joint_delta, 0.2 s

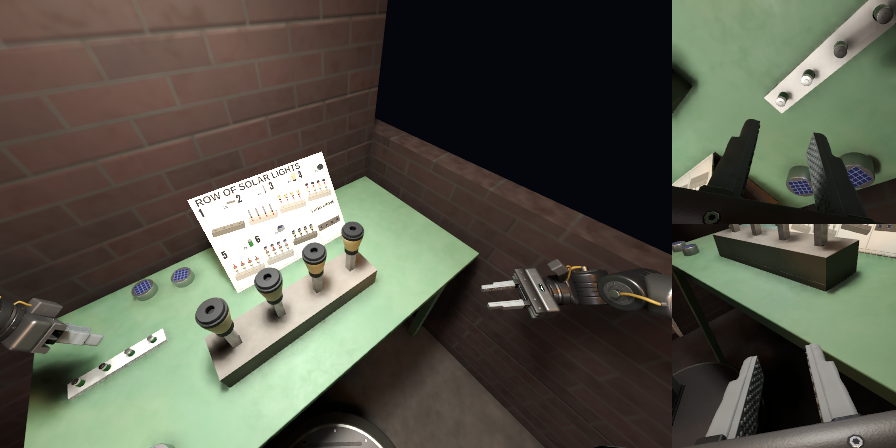R joints 67 72 -110 83 -12 65 -148, 425 -399 99, 7 95 -32, 100 -4 8, 35. L joints 108 99 -112 122 -72 5 -88, 327 504 152, 19 -27 -94, 38 91 -18, 39. Torso joints 706. Base. Camera 131 -1 666, 70 -1 -71, -2 -100 0

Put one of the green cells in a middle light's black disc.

R500500500499500500500500 L452567522456509496282500 B500500500
